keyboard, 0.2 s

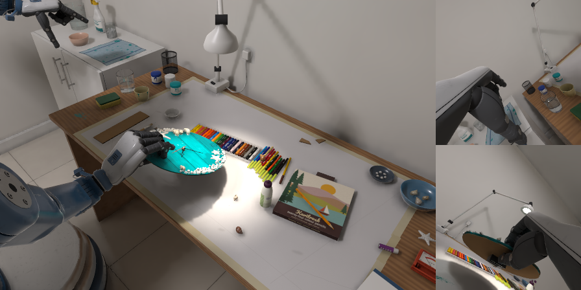R -175 651 776, 69 43 58, 30 -90 31, 0, tips 22 37 180, 28 57 162, 7 57 156, -15 56 154, -39 98 155. L -638 519 1399, 41 88 26, -74 48 -46, 100, tips 21 16 175, 21 -148 176, 9 -62 105, -14 -57 93, -30 -55 84. Camera 1551, 0 64 77, 100 0 0

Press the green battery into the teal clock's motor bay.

R> d8 f32 s29 i6 e4 l5
